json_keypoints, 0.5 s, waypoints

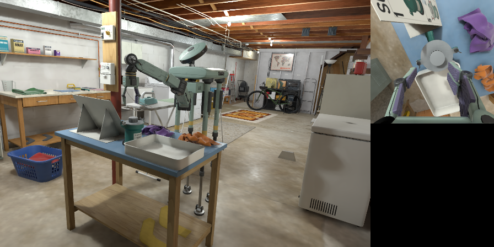R 810 -23 272, 0 0 -100, -93 37 0, 70. Base. Camera 1850 999 478, -83 -50 -22, -53 85 5
{"arm": {"points": [809.8, -22.9, 392.3, 851.5, -39.0, 272.2, 767.7, -6.1, 272.4]}, "base": [0.0, 0.0, 0.000]}

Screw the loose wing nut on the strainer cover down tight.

{"done": true}
